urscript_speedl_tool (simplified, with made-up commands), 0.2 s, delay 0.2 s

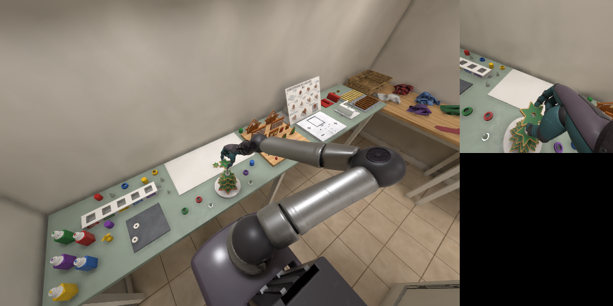R -23 641 491, -31 93 -20, -55 -1 84, 23, tips 15 20 124, 15 72 126, 6 45 63, -10 43 56, -22 42 51. Base. Camera 890, 0 76 65, 100 0 0

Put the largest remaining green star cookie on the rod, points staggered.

speedl(in_tool([-0.002, 0.001, 0.001, 0.00, 0.00, 0.00]), a=5)
rq_move(231)
set_thumb([0.000, -0.007, 0.000])
set_index([0.000, 0.007, 0.000])
set_middle([0.000, 0.000, 0.013])
set_ring([0.001, -0.001, 0.005])
set_little([0.003, -0.003, 0.008])
set_base([0.000, 0.000, 0.00])
